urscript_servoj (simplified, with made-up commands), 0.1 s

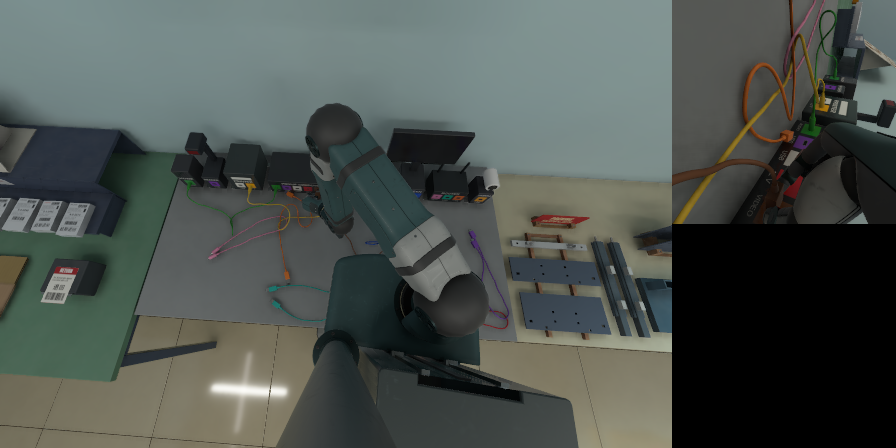R joints -44 69 122 -69 -68, 427 317 43, 79 -2 -62, -3 100 -6, 7, tips 11 31 124, 15 62 125, 7 45 63. Torso joints 778. Base. Head 9 69. Camera -5 181 903, 36 5 -93, 15 -99 0
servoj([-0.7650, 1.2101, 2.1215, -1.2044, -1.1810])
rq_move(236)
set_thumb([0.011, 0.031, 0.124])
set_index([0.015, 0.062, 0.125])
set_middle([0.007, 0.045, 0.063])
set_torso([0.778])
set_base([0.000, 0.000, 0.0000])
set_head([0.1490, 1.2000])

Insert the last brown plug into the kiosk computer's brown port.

servoj([-0.7597, 1.2088, 2.1159, -1.1953, -1.1851])
rq_move(255)
set_thumb([0.013, 0.039, 0.122])
set_index([0.017, 0.053, 0.123])
